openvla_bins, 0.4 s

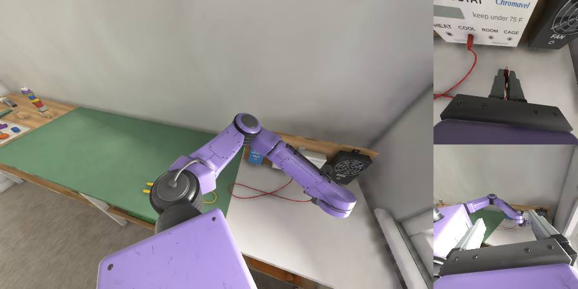R 329 247 -4, -16 -63 76, 98 -16 7, 94. L 406 186 628, 29 12 95, 90 30 -32, 12. Base. Head 66 44. Camera 653, 0 -72 -69

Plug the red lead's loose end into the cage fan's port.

128 128 128 128 128 128 255 198 129 126 128 114 115 1 128 128 128 128 128
